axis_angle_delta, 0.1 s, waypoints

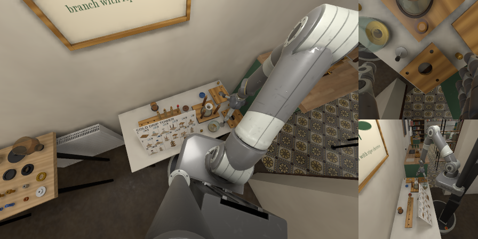R 488 -76 171, 0 0 -100, 99 -15 0, 152, tips 0 -92 176, 30 91 178, 0 90 178, -30 90 178. Base. Head 17 69. Camera -6 172 996, 35 10 -93, 29 -96 0

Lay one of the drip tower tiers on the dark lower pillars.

position: 1.2 -3.6 -2.1; rotation: 0.00 0.00 -1.00 14.3; thumb: 0.0 0.0 0.1; index: 0.0 0.0 0.0; middle: 0.0 0.0 0.0; ring: 0.0 0.0 0.0
base: 0.0 0.0 0.0
head: -0.1 0.0
